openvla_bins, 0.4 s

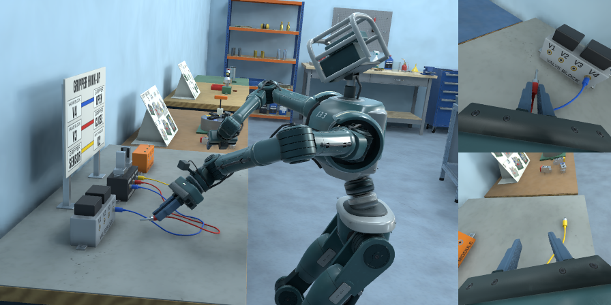R -53 -25 2087, -28 36 89, 95 -1 31, 55. L -193 172 1391, -75 62 -23, -47 -26 84, 12. Base. Camera 608, 7 -96 -25

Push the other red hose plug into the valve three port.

163 137 183 125 178 140 126 103 122 151 124 182 144 0 128 128 128
